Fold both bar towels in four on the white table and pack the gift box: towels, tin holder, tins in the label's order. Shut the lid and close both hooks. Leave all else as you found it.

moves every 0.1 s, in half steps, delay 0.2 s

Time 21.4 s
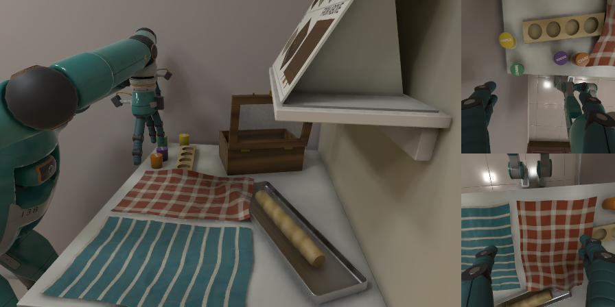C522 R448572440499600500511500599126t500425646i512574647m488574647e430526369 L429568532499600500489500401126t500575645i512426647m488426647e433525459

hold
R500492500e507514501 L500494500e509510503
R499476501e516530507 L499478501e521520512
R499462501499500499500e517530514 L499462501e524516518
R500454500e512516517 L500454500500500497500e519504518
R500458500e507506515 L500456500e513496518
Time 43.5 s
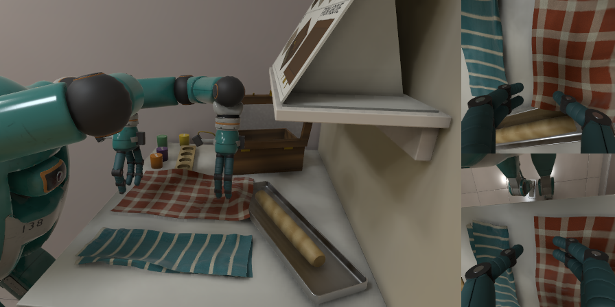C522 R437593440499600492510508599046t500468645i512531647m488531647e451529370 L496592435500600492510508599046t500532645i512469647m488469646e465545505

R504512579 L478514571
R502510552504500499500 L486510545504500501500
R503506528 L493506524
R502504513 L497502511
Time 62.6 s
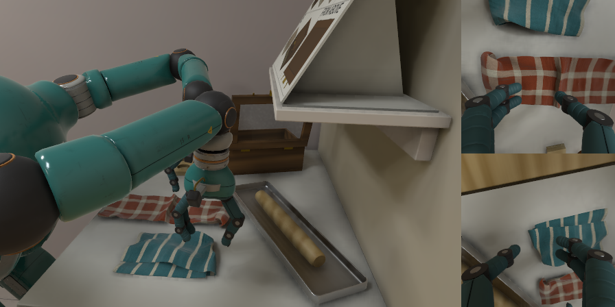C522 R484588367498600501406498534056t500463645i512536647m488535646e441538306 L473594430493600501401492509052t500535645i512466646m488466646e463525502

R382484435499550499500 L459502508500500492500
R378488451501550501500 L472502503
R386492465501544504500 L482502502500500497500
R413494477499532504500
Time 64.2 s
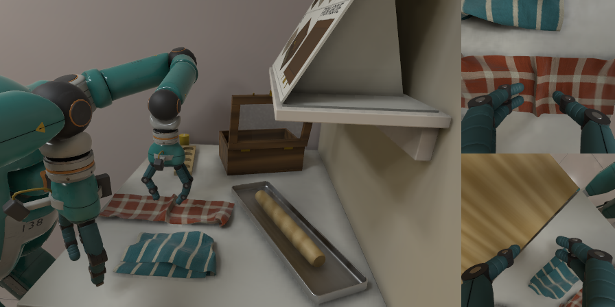C522 R447583348500600500436500577056t500463645i512536647m488535646e413530282 L464603431500600500400500510043t500531645i512471646m488470646e464529503

Lt500495500i500504500m500505500
L497506500t500495500i500504500
Lt500495500m500504501
Lt500495500i500504501m500504501
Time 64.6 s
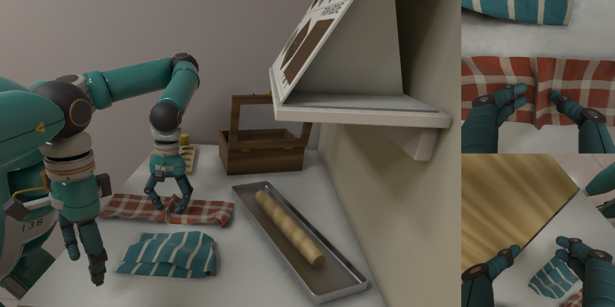C522 R447583348500600500436500577056t500463645i512536647m488535646e413530282 L464607430501600500400501509033t500525645i512476646m488475646e464530503

Lt500495500i500504500
Lt500495500i500504500m500504500
Lt500495500i500505500m500505500
Lt500495500
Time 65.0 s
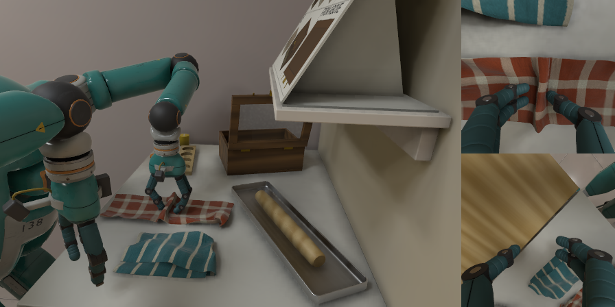C522 R447583348500600500436500577056t500463645i512536647m488535646e413530282 L464607430501600500400501509024t500520645i512479646m488479646e464530503

Lt500495500i500504500m500504500
Lt500495500i500505500m500504500
Lt500495500m500504500
Lt500495500i500505500
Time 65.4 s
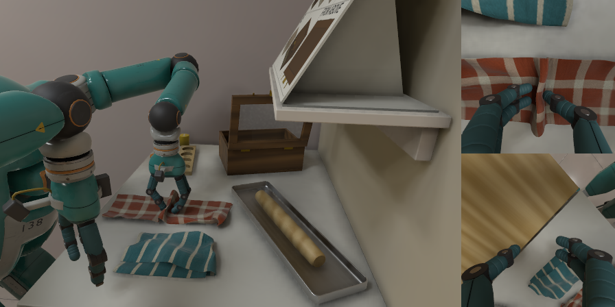C522 R447583348500600500436500577056t500463645i512536647m488535646e413530282 L464607430500600500400500510014t500514645i512484646m488483646e464530503

Lt500497500i500505500m500504500
L501506501t500501500i500505500m500504501
L501502501t500501500i500505500
L501498501i500505500m500504500
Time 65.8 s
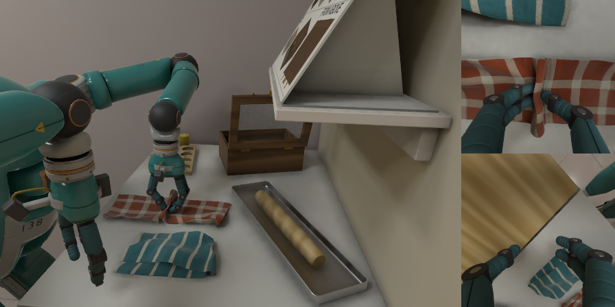C522 R447583348500600500436500577056t500463645i512536647m488535646e413530282 L463607430500600500400500510007t500512646i512489647m488487646e464530503

L501490501i500505500m500505500
L500484500i500505500m500506500
L500480500i500505500m500505500
L500482500i500506500m500505500
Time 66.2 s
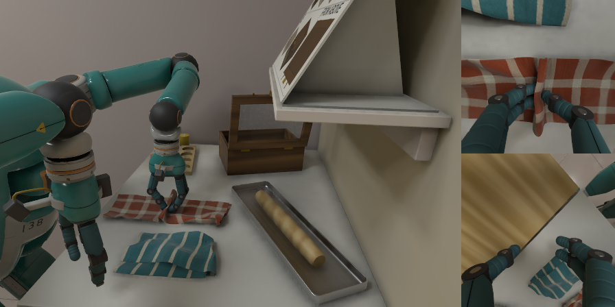C522 R447583348500600500436500577056t500463645i512536647m488535646e413530282 L464605430500600500400500509003t500513646i512494647m488492647e464529503

L500488500m500506500
Lt500499499i500502499m500503499
Lt500489496i500507496m500507497
Lt500481491i500513492m500512493
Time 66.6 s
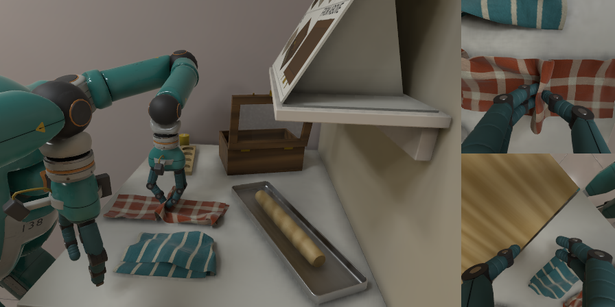C522 R447583348500600500436500577056t500463645i512536647m488535646e413530282 L464603430500600500400500510000t500514646i512497648m488496647e463528503

Lt500475488i500518490m500516491
hold
hold
hold
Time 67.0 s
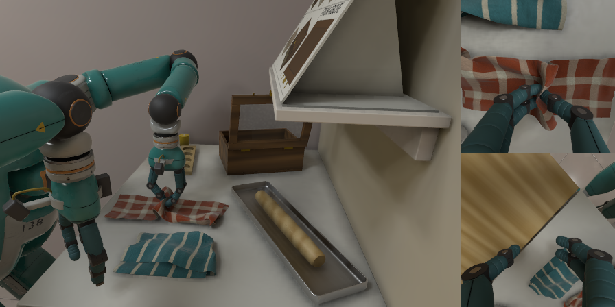C522 R447583348500600500436500577056t500463645i512536647m488535646e413530282 L464603430500600500400500509000t500511645i512498646m488498646e463528503

L494474500
L487446502
L480420503e480454509
L470408505e476448507
R500500500e497494500 L459406505501500501500e476450507
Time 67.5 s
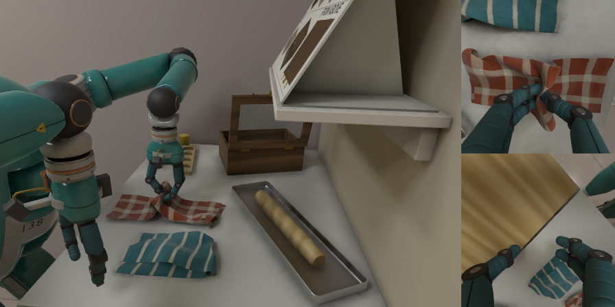C522 R447583348500600500436500577056t500463645i512536647m488535646e413530282 L461592431500600500400500509000t500510645i512498646m488498646e461523505

L449412506501500504500
L439420508502500507500
L442434508503500508500
L484470502503500514500
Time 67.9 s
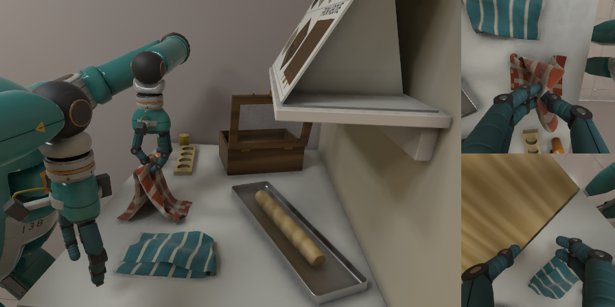C522 R447583348500600500436500577056t500463645i512536647m488535646e413529282 L450573432498600500400498509000t500510645i512498646m488498646e456513506

L532510495503500520500
L564540492502500521500
L573554491502500518500
L573560491502500516500e527536481
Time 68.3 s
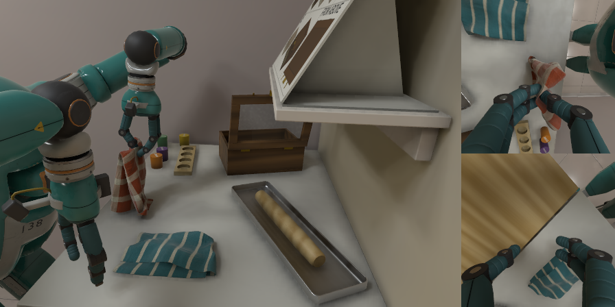C522 R447583348500600500436500577056t500463645i512536647m488535646e413530282 L451571432487599502401487509000t500510645i512498646m488498646e458516505

L571562491500500514500
L569560492500500514500
L566562492500500514500
L566560492502500513500
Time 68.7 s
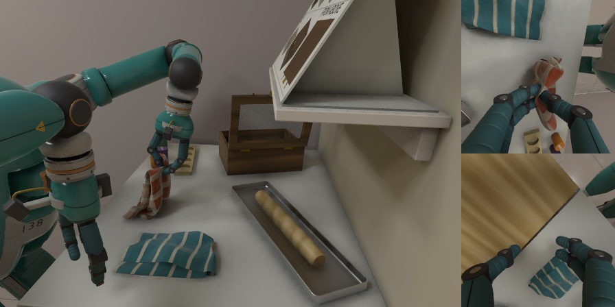C522 R447583348500600500436500577056t500463645i512536647m488535646e413529282 L468586430473596503404473509000t500510645i512498646m488498646e464524500

L565560494502500513500
L564558492502500513500
L559554494500500511500
L548540494500500508500
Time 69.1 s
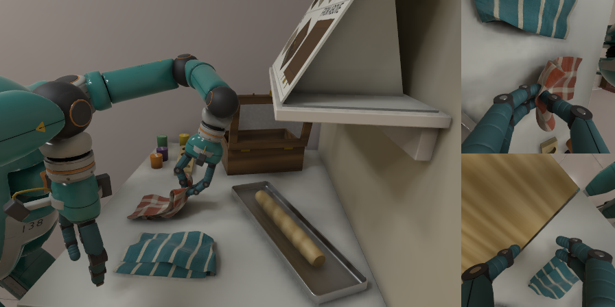C522 R447583348500600500436500577056t500463645i512536647m488535646e413529282 L482598429463593504408462509000t500510645i512498646m488498646e469534492

L535528495500500506500e510514470
L518514498e505506483
Le501500496
hold
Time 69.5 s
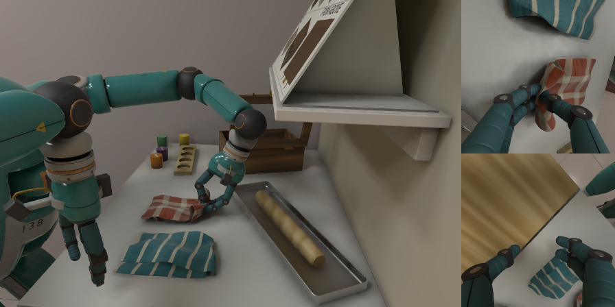C522 R447584348500600500436500577056t500463645i512536647m488535646e413529282 L490605428457590504410457509000t500510645i512498646m488498646e472539486

hold
hold
L500500500500500497500t500479489i500517491m500514492
L501498499500500494500t500492495i500503497m500501498
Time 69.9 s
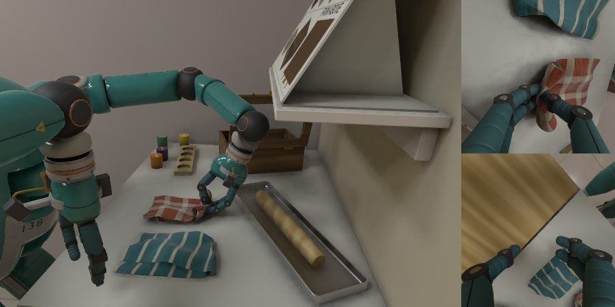C522 R447583348500600500436500577056t500463645i512536647m488535646e413529282 L490605428458591504410458509000t500510645i512498646m488498646e472539486

L504496499498500490500t500517501i500477502m500477502
L507496498498500484500t500532501i500464501m500461502
L511498500497500480500t500533501i500458500m500463501
L514500500498498479500t500526500i500471499m500477500
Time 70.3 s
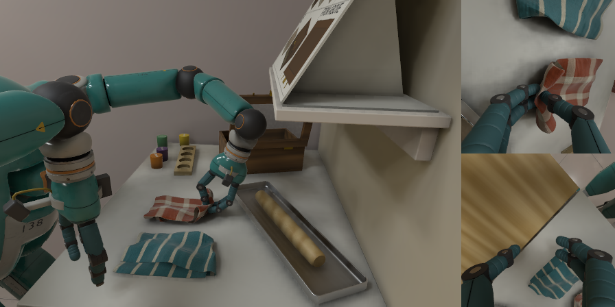C522 R447583348500600500436500577056t500463645i512536647m488535646e413529282 L491604428465594504407465509022t500522646i512483648m488482648e471537487

L521500498497498477500m500485498
L527500495498500476500m500492499
L530498495498500476500t500502500
L530498495497500477500
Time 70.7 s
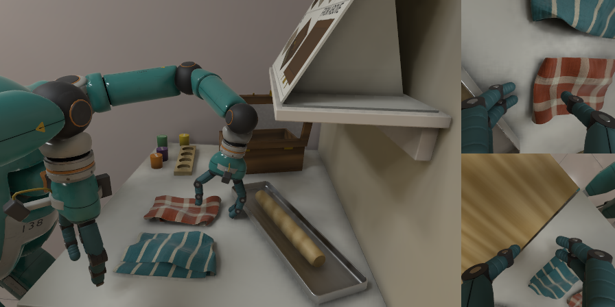C522 R447583348500600500436500577056t500463645i512536647m488535646e413529282 L497604427483599502402483509075t500547646i512455647m488455647e470535490

L525490500497500480500
L518478501498500482500
L507462504498506487500m500496500
L492448509498516493500e489468517
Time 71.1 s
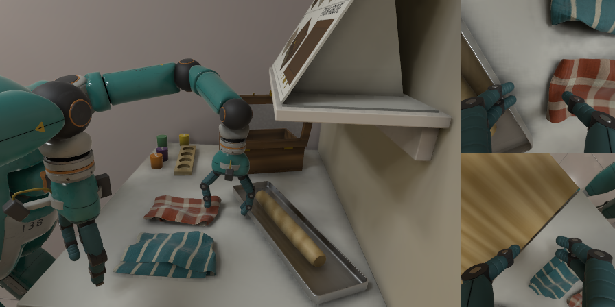C522 R447583348500600500436500577056t500463645i512536647m488535646e413529282 L502601427498600500401498510075t500547646i512454647m488455647e469532492

L465446530500532497500m500499500e478468537
L440450550500546497500e465470561
L423456567500556500500e453476580
L419450572500562500500e444476583
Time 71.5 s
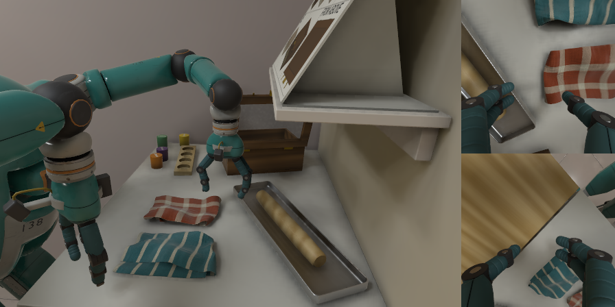C522 R447584348500600500436500577056t500463645i512536647m488535646e413530282 L493590435501600500407501536076t500547646i512454647m488454647e464526501

L422458580500566500500e436484583
L435462587500568500500e427488583
L452470598501570501500e422496580
L472476606501570501500e415498576
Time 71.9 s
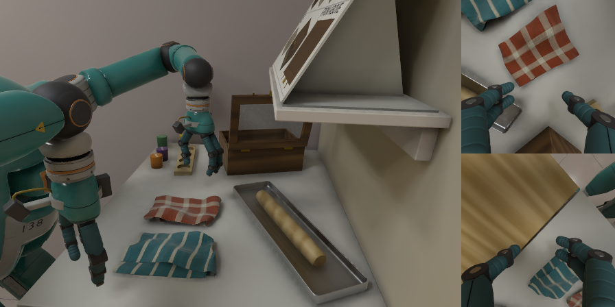C522 R447583348500600500436500577056t500463645i512536647m488535646e413530282 L477581452501600500435501576076t500547646i512454647m488454647e450522519

L491488612500570500500
L507494616500570500500
L516496619500568500500
L523496617501568499500
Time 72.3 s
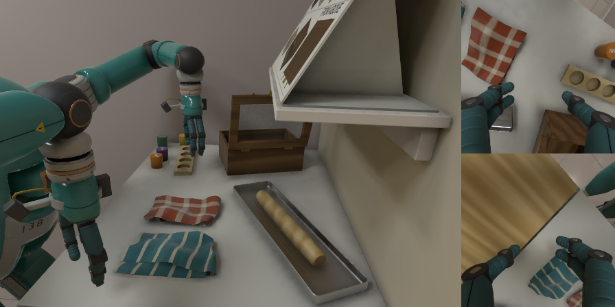C522 R447583348500600500436500577056t500463645i512536647m488535646e413529282 L475578474500600499475501597076t500547646i512454647m488454647e431523534

L537498611501566499500
L551502603501562499500
L563504590501554499500
L567506574501544499500
